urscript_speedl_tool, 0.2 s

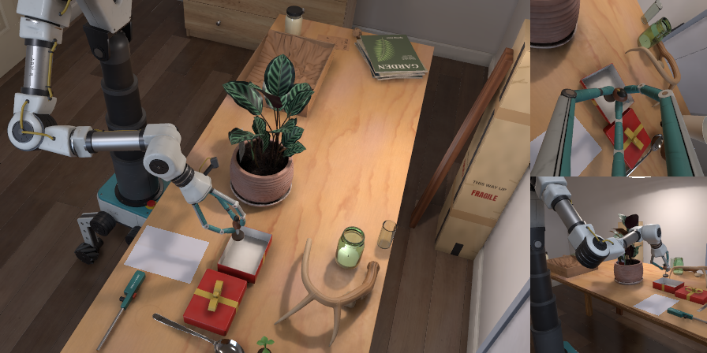R -27 1135 913, 63 77 -7, 15 -21 -97, 21, tips 0 -16 199, 15 9 199, -15 9 199. Base. Camera 1270, 3 72 69, 100 -4 0

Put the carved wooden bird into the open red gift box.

speedl(in_tool([-0.042, 0.005, 0.142, 0.00, 0.00, 0.00]), a=5)
rq_move(245)
set_thumb([0.000, 0.000, 0.000])
set_index([0.000, 0.000, 0.000])
set_middle([0.000, 0.000, 0.000])
set_base([0.000, 0.000, 0.00])
